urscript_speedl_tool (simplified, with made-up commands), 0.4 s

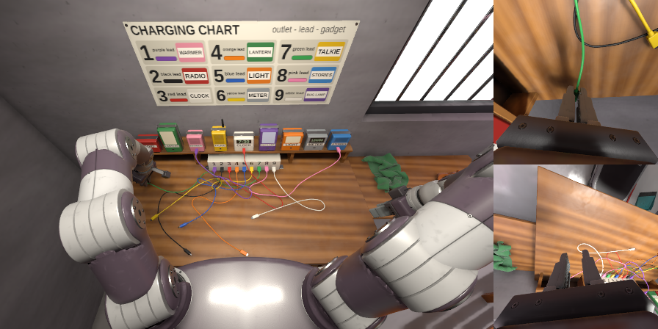R 416 593 279, -21 95 24, -87 -7 -49, 26. L -431 727 474, -34 93 13, -33 1 -94, 11. Base. Head 0 52. Camera 1621, 0 79 61, 100 0 0

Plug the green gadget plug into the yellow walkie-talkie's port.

right: speedl(in_tool([0.001, -0.001, 0.000, 0.00, 0.00, 0.00]), a=5)
right: rq_move(185)
left: speedl(in_tool([0.081, -0.053, -0.209, 0.25, 0.00, 0.65]), a=5)
left: rq_move(254)
set_base([0.000, 0.000, 0.000])
set_head([0.00, 0.00])
